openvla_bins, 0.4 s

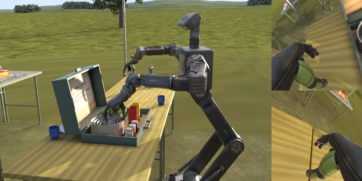R -50 -122 2238, 2 97 24, -86 -11 50, 71, tips 15 4 124, 24 89 126, 6 89 125, -10 40 66, -21 40 59. L -104 142 1390, 3 97 24, 98 -7 18, 70, tips 15 -4 124, 23 -89 125, 7 -89 125, -10 -40 66, -21 -39 60. Base. Camera 668, -2 -97 -24

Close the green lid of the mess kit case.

128 128 128 128 128 128 188 128 128 128 128 128 128 128 128 128 128 128 128 128 128 128 128 128 128 128 128 128 185 128 128 128 128 128 128 128 128 128 128 128 128 128 128 128 97 183 86
